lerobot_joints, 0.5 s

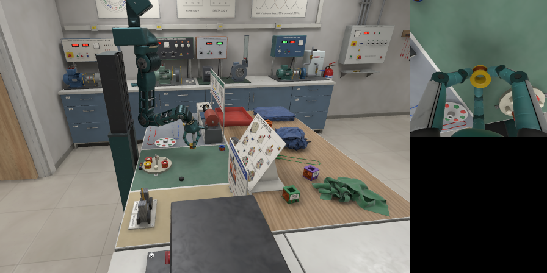R joints 32 -15 130 38 -96 121, 306 -60 86, 2 1 -100, -79 -61 -2, 33, tips 0 -22 152, 24 14 152, -22 13 151. Torso joints 792. Base. Camera 238 -1368 752, 10 90 -42, 99 -11 -1
{"j1.pos": 32.4, "j2.pos": -15.2, "j3.pos": 130.0, "j4.pos": 38.5, "j5.pos": -96.4, "j6.pos": 120.6, "grip.pos": 22, "thumb_x.pos": 0.0, "thumb_y.pos": -21.5, "thumb_z.pos": 151.8, "index_x.pos": 23.8, "index_y.pos": 13.7, "index_z.pos": 151.8, "middle_x.pos": -22.2, "middle_y.pos": 12.8, "middle_z.pos": 151.4, "t1.pos": 791.9, "forward.pos": 0.0, "left.pos": 0.0, "turn_left.pos": 0.0}

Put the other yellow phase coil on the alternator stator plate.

{"j1.pos": 58.6, "j2.pos": -27.1, "j3.pos": 138.4, "j4.pos": 38.9, "j5.pos": -96.7, "j6.pos": 115.4, "grip.pos": 12, "thumb_x.pos": 0.0, "thumb_y.pos": -1.4, "thumb_z.pos": 141.9, "index_x.pos": -3.2, "index_y.pos": -0.3, "index_z.pos": 136.8, "middle_x.pos": 2.8, "middle_y.pos": 0.3, "middle_z.pos": 137.4, "t1.pos": 792.0, "forward.pos": 0.0, "left.pos": 0.0, "turn_left.pos": 0.0}
